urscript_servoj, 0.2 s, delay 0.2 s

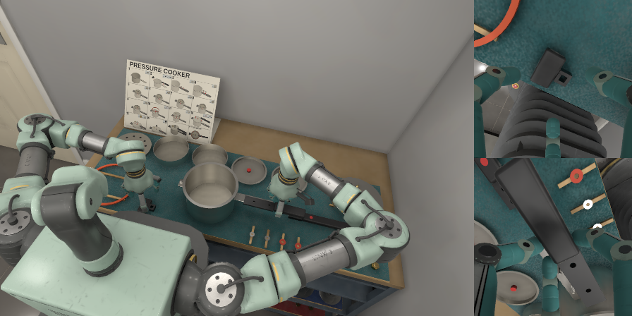R joints 101 62 -101 118 -120 104 81, 423 -317 144, 1 0 -100, -52 85 -1, 28, tips 0 -20 144, 30 15 147, -13 3 144. L joints 83 39 -93 133 -133 107 30, 355 143 84, 0 0 -100, 86 -50 0, 80, tips 0 48 147, 41 -24 147, -41 -24 146. Torso joints 305. Base. Camera -120 -245 976, 64 10 -76, 24 -97 7
servoj([1.7549, 1.0893, -1.7662, 2.0615, -2.0887, 1.8074, 1.4222]) # right
rq_move(204) # right
set_thumb([0.000, -0.020, 0.144]) # right
set_index([0.030, 0.015, 0.147]) # right
set_middle([-0.013, 0.003, 0.144]) # right
servoj([1.4553, 0.6793, -1.6178, 2.3163, -2.3182, 1.8742, 0.5166]) # left
rq_move(112) # left
set_thumb([0.000, 0.048, 0.147]) # left
set_index([0.041, -0.024, 0.147]) # left
set_middle([-0.041, -0.024, 0.146]) # left
set_torso([0.305])
set_base([0.000, 0.000, 0.0000])

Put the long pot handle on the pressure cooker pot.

servoj([1.7509, 0.9633, -1.7951, 1.9460, -2.0636, 1.8117, 1.4158]) # right
rq_move(231) # right
set_thumb([0.000, -0.017, 0.143]) # right
set_index([0.012, 0.007, 0.141]) # right
set_middle([-0.002, 0.006, 0.140]) # right
servoj([1.4534, 0.6787, -1.6190, 2.3157, -2.3202, 1.8732, 0.5174]) # left
rq_move(111) # left
set_index([0.041, -0.025, 0.147]) # left
set_middle([-0.042, -0.024, 0.147]) # left
set_torso([0.306])
